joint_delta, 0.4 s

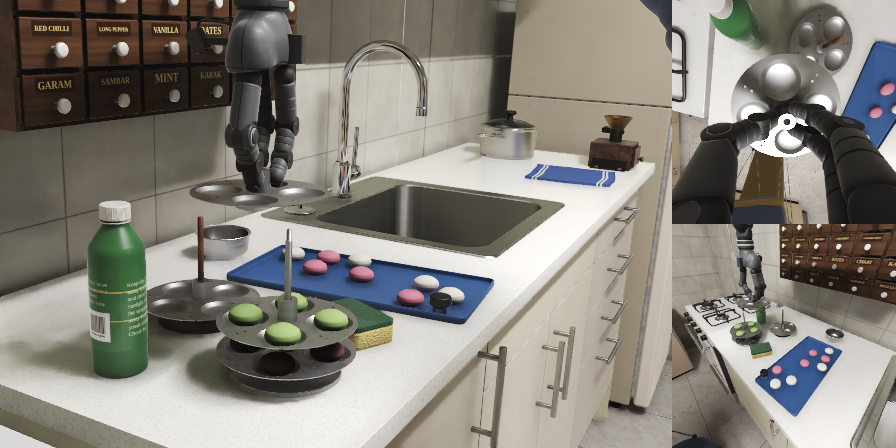R joints -38 141 50 118 -70 32 -100, 659 -255 1139, 0 -1 -100, -18 -98 1, 9, tips 0 -16 176, 15 15 178, -15 15 177. Torso joints 641. Camera 501 608 1307, 7 -96 -25, -100 -9 4

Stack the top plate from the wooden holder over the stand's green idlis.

R496511533551520503653491t500512495i500490496m500491496
